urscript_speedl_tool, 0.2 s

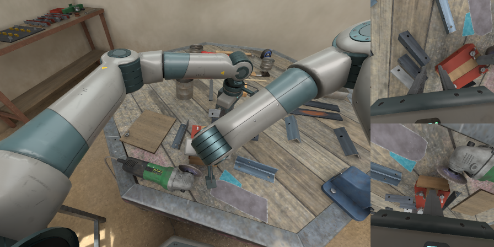R 71 519 334, 6 87 49, -99 -1 13, 0. L 163 507 470, 0 100 0, -60 0 -80, 39. Base. Head 11 47. Camera 595, 0 73 68, 100 0 0

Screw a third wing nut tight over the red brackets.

speedl(in_tool([0.000, 0.000, 0.000, 0.00, 0.00, 0.00]), a=5) # right
rq_move(255) # right
speedl(in_tool([-0.027, 0.096, -0.001, 0.00, 0.00, 0.00]), a=5) # left
rq_move(176) # left
set_base([0.000, 0.000, 0.00])
set_head([0.00, 0.00])
